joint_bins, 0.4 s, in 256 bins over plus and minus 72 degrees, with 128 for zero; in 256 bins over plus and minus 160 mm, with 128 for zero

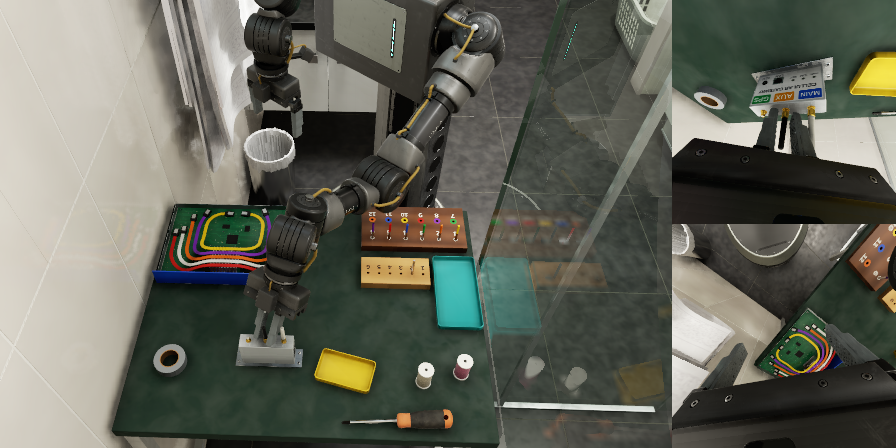R joints 142 -8 -129 101 -35 43 -158, 456 12 236, 0 0 -100, 0 100 0, 110. L joints 57 1 -4 58 28 -84 -16, 797 304 89, 51 9 -85, -18 98 0, 18. Torso joints 656. Camera 1111 763 1077, -47 -42 -77, -66 75 0

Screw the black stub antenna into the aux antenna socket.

128 128 128 128 128 128 128 255 141 126 101 101 155 130 163 54 128
